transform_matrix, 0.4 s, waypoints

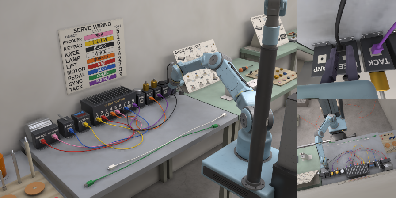R 791 -199 853, 44 -1 -90, 0 100 -1, 16. Base. Camera -606 1180 1705, 69 -59 -41, -66 -75 -3
matrix: -0.899 0.001 0.437 0.791 -0.002 1.000 -0.006 -0.199 -0.437 -0.007 -0.899 0.853; gripper: 0.016
base: 0.000 0.000 0.000

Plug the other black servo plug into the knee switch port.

matrix: -0.899 0.000 0.439 0.807 -0.004 1.000 -0.008 -0.198 -0.439 -0.009 -0.899 0.852; gripper: 0.000
